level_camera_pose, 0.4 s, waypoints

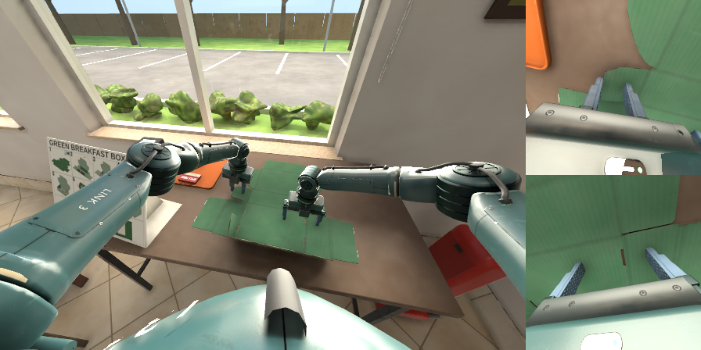R 141 555 376, 0 100 2, 98 0 -21, 109. L -106 539 513, -11 99 3, 97 11 -23, 36. Base. Head 5 42. Camera 569, 0 67 75, 100 0 0
R535639344500600502598500479109 L474635378489599503597511477036 B500500500 E500500

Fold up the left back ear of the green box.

R536644343500600501598500482110 L477632378471595507593530477035
